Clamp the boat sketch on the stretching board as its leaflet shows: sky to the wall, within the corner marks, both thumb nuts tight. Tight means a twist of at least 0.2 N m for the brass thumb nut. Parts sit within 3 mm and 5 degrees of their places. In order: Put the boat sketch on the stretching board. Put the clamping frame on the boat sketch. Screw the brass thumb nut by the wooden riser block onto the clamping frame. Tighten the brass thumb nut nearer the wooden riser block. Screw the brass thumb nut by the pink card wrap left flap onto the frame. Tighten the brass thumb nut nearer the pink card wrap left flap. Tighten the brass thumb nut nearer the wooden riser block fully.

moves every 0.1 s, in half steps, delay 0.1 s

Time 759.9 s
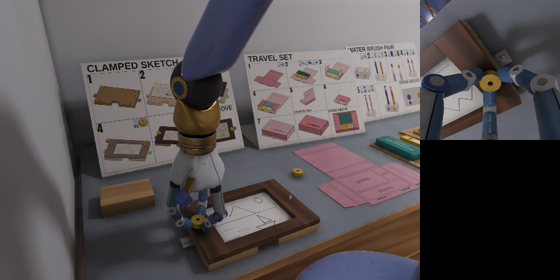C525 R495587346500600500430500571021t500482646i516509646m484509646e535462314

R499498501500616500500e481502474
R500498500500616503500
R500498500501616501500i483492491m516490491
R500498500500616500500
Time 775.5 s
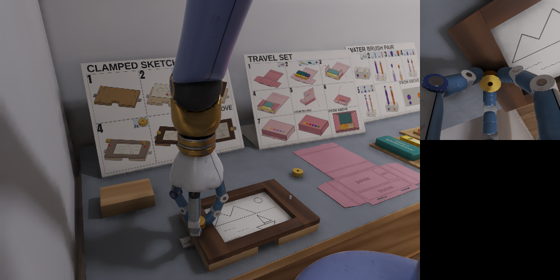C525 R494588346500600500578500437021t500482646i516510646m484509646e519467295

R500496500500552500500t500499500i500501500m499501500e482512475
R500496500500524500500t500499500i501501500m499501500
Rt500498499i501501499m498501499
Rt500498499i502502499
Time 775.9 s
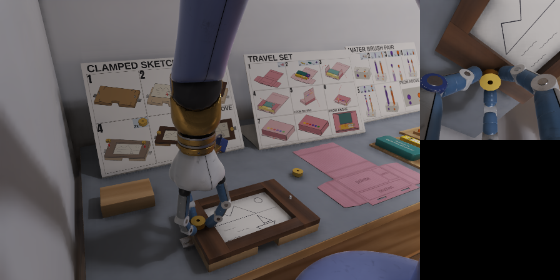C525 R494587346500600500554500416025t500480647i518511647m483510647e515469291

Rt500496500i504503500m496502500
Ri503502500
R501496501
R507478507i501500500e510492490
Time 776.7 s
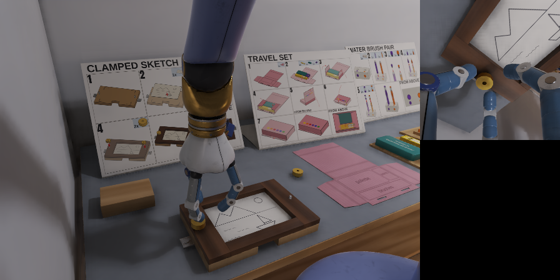C525 R500581351499600500559500419041t500471646i524514646m475514647e518468290

R572500564501466499500
R569500561501464499500
R564500557501464499500
R563500556501464499500
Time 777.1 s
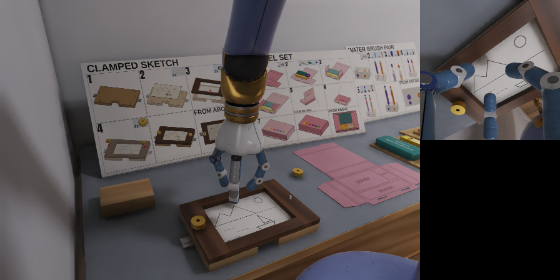C525 R514581365499600500577500436045t500470646i526515646m474515647e522466302

R561500555501464499500
R560498556500464500500
R560498553500466500500
R560500553501466499500
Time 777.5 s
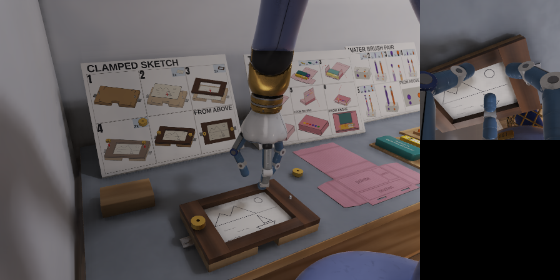C525 R527581376499600500591501459045t500470646i526515646m474515647e526466313

R561500555501464499500
R563500559501464499500
R566500561500464500500
R566504559500468500500
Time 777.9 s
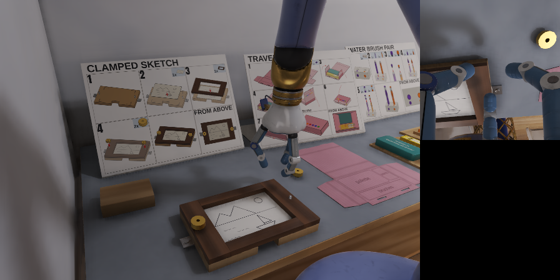C525 R540581388500600500599500483045t500470646i526515646m474515647e531468324

R564508557500472500500
R555516549501478499500
R545522542501484499500
R534522531503490500500
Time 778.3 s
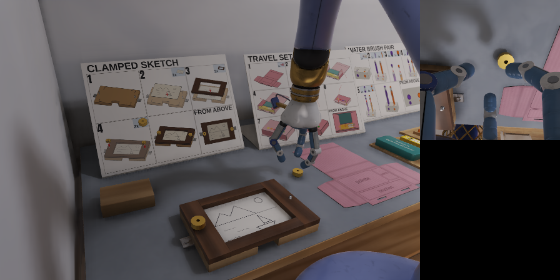C525 R552584399500600499600500502045t500470646i526515646m474515647e536472335

R525518520
R513510509
R504504504
hold
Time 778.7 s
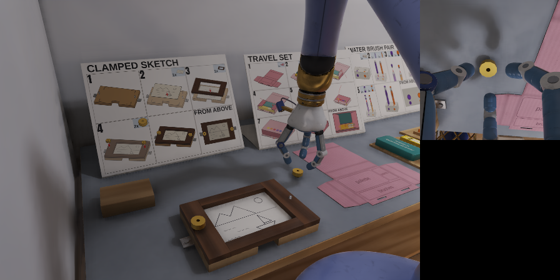C525 R556587403500600500600500505045t500470646i526515646m474515647e538475341

hold
R497520497
R496538496
R497542497
R500534497
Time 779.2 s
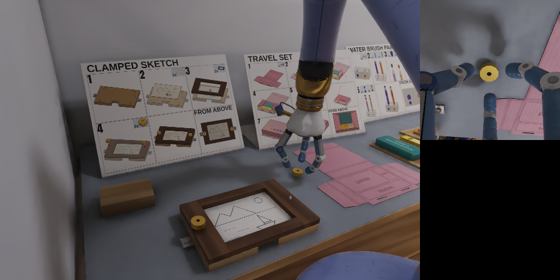C525 R556591403500600500600500505045t500470646i526515646m474515647e537477343

R501518499
R500506500
hold
Rt500502500i498499500m503498500
Rt500504500i496498500m505497500
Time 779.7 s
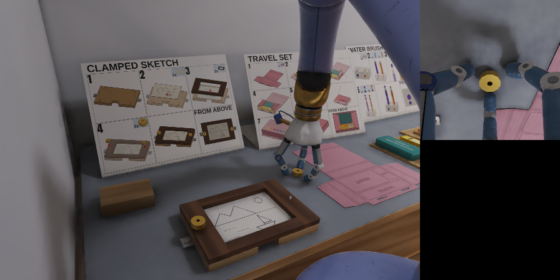C525 R556595403500600500600500505045t500470646i526515646m474515647e537479345

Rt500504500i496498500
Rt500504500i496498500m505497500
Rt500504500i496498500m505497500
Rt500504500i496497500m505497500
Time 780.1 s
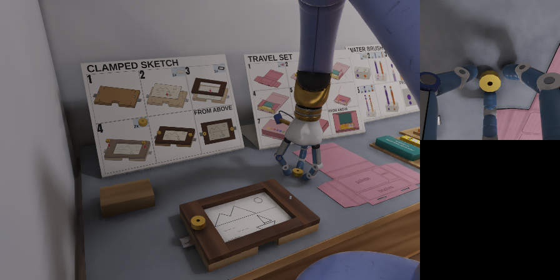C525 R556595403500600500600500505035t500474646i522513646m479512647e537479345

Rt500504500i496497500m505497499
Rt500504500i496497500m505497499
Rt500504500i496498500m505497500
Rt500501500i499499500m501499500
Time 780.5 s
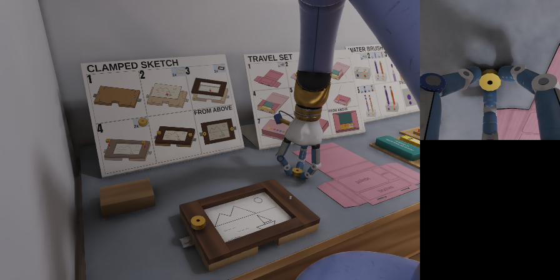C525 R556595403500600500600500505024t500479646i518510647m484509647e537479345

Rt500505498i492496496m508495496
Rt500511495i486492492m514492491
Rt500514493i482490490m518490489
Ri483491491
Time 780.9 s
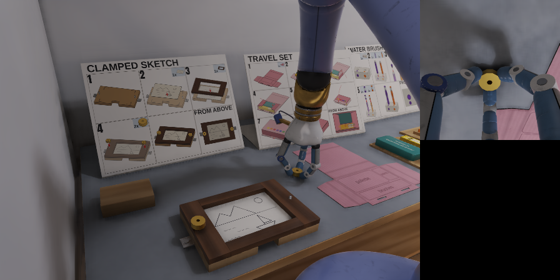C525 R556595403500600500600500505021t500480646i517509646m485508646e537479345

hold
Rt500512494
Rm516490490
R500496500
R500476500
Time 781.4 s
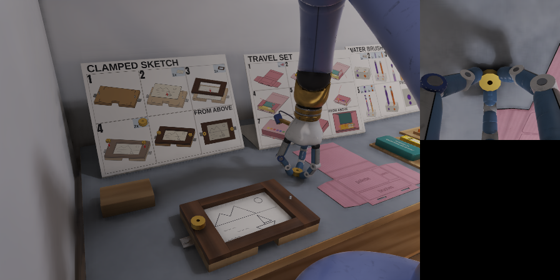C525 R556595403500600500600500505021t500481646i516509646m485508646e537479345

R499454499500494500500
R500444497500464500500
R500448494499430499500
R497458492499408499500
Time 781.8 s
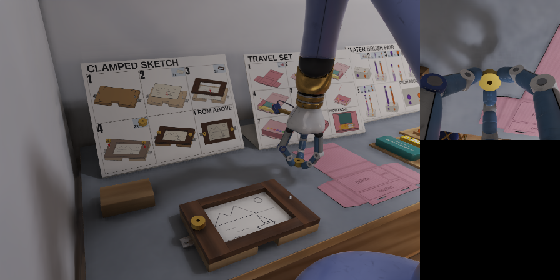C525 R555586402500600501598500522021t500481646i516509646m485508646e538475341

R494468486499398499500
R492478479500396500500e525474479
R491484478500394500500e525478479
R489490476499394499500
